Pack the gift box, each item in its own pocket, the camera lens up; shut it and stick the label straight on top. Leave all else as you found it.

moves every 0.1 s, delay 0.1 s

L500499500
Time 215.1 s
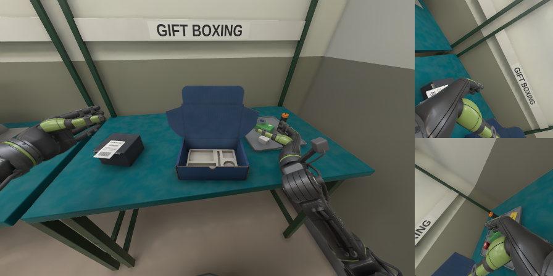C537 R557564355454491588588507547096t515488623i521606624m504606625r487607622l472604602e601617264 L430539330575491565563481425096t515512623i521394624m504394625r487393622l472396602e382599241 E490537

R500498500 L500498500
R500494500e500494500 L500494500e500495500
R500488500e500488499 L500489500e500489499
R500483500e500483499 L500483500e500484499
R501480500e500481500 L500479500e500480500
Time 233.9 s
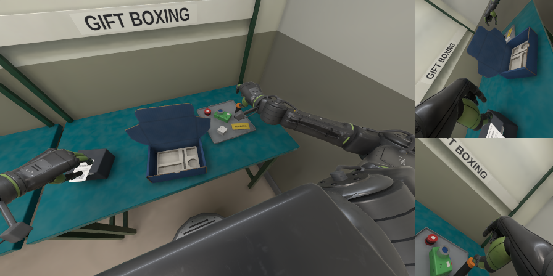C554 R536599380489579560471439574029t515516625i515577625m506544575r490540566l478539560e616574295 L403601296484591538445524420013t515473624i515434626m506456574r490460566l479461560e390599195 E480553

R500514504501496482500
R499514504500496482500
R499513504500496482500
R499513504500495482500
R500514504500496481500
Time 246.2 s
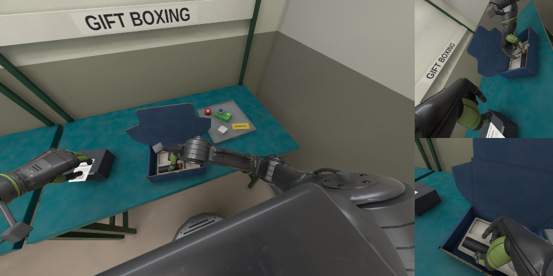C554 R462625315456587476474514596020t515523624i515572625m507544574r490540565l478539558e559614303 L403601296484591538445524420013t515473624i515434626m506456574r490460566l479461560e391599195 E480553

R518477506502498498500t500469499i500531499l501500501e507489512
R533489510505495495500t500475498
R545498513506492493500i501511498
R550503514506492493500
R551504515507492493500
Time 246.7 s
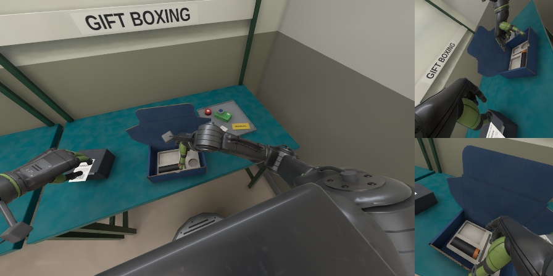C554 R476618319464591478469510594069t515489623i515603625m507544574r490540566l479539559e570608307 L403601296484591538445524420013t515473624i515434626m506456574r490460566l479461560e391599195 E480553

R551504515507492493500
R551503514507492493500e555468491
R551503514507492493500
R551503515507492493500
R550504515507492493500
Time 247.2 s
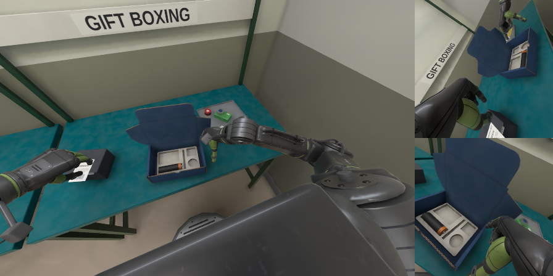C554 R503621328479597487456503590072t515488623i516605624m507544574r490540566l479539559e599593303 L403601296484591538445524420013t515473624i515434626m506456574r490460566l479461560e391599195 E480553

R550504514507492493500
R550504515508492492500
R546503517508492492500
R538501521507492493500
R527500526507492493500
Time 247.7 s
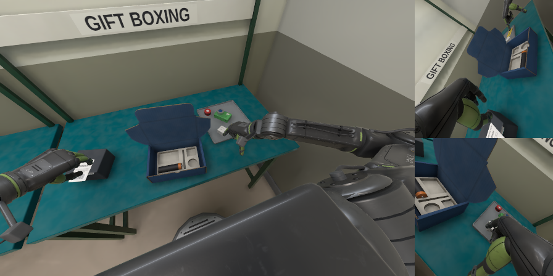C554 R532624338496600500441497581072t515488623i516605624m507544574r490540566l479539559e621564292 L403601296484591538445524420013t515473624i515434626m506456574r490460566l479461560e390599195 E480553

R516498532507492493500
R504496537507492493500
R494495542507492493500
R486494545507492493500
R482493548508492492500
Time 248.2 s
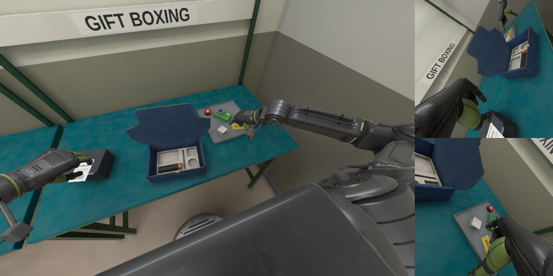C554 R537622356506599512430496571072t515488623i516605624m507544574r490540566l479539559e617569295 L403601296484591538445524420013t515473624i515434626m506456574r490460566l479461560e390599195 E480553

R481492549508492492500
R481492548508492492500
R481497545508492493500e467511527
R481505541508492493500e468508523
R483512531508493494500
